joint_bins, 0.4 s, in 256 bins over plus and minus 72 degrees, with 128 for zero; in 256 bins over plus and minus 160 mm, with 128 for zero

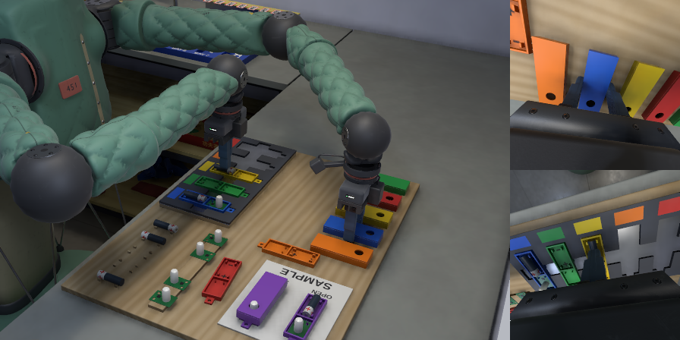R joints 98 44 -91 128 -83 90 -89, 577 -100 871, 0 1 -100, 12 99 1, 0. L joints 97 0 -97 61 99 -87 54, 893 -211 847, 0 0 -100, 12 99 0, 41. Torso joints 471. Camera 1012 -1268 1579, -26 83 -50, 95 32 4

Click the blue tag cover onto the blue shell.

129 128 129 128 129 129 128 0 128 128 128 128 128 128 128 70 128
